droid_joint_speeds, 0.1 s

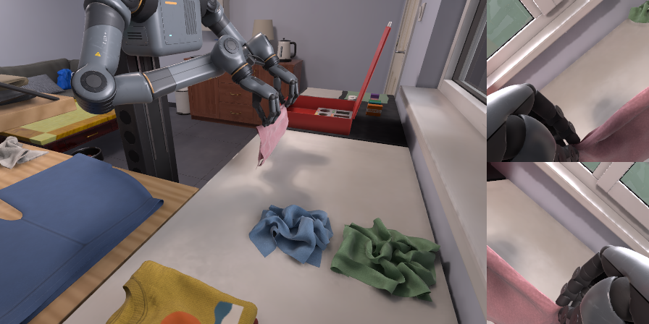R joints 11 45 -45 130 5 -78 59, 479 -126 936, 5 1 -100, 100 5 5, 0, tips 16 45 121, 24 57 124, 6 57 123, -13 53 121. L joints 20 44 -54 128 6 -81 68, 481 86 935, 5 -2 -100, -100 5 -5, 0, tips 16 -43 121, 24 -57 125, 6 -57 124, -13 -51 121. Torso joints 723. Base. Camera 718 -858 1199, -35 81 -47, 92 39 0

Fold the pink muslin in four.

[-0.12, 0.03, -0.08, 0.13, -0.15, -0.02, 0.07, 1.00, 0.000, 0.000, 0.000, 0.000, 0.000, 0.000, 0.000, 0.000, 0.000, 0.000, 0.000, 0.000, -0.15, 0.08, -0.05, 0.15, -0.14, 0.00, 0.06, 1.00, 0.000, 0.000, 0.000, 0.000, 0.000, 0.000, 0.000, 0.000, 0.000, 0.000, 0.000, 0.000, 0.001, 0.000, 0.000, 0.00]
